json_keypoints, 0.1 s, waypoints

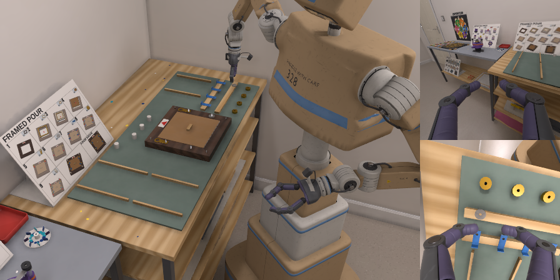R -67 -667 869, 0 0 -100, 65 76 0, 37, tips 0 -27 130, 0 27 131. L 329 179 970, 91 -33 -27, -34 -94 0, 34, tips 0 25 146, 0 -25 146. Base. Camera 969 905 1937, -40 -69 -61, -87 50 1
{"right": {"points": [-66.8, -667.2, 989.1, -85.5, -688.4, 869.0, -48.0, -645.0, 869.2], "thumb": [0.0, -27.3, 130.3], "index": [0.0, 26.6, 131.0]}, "left": {"points": [220.3, 218.1, 1001.8, 320.0, 153.5, 969.8, 338.3, 204.1, 969.8], "thumb": [0.0, 25.1, 145.6], "index": [0.0, -25.3, 146.2]}, "base": [0.0, 0.0, 0.000]}

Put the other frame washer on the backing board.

{"right": {"points": [-79.5, -677.9, 982.4, -100.4, -697.9, 862.5, -59.4, -658.3, 862.3], "thumb": [0.0, -28.0, 130.3], "index": [0.0, 25.8, 130.9]}, "left": {"points": [221.0, 218.1, 1001.7, 320.4, 153.0, 969.6, 339.1, 204.8, 969.6]}, "base": [0.5, 0.4, -0.001]}
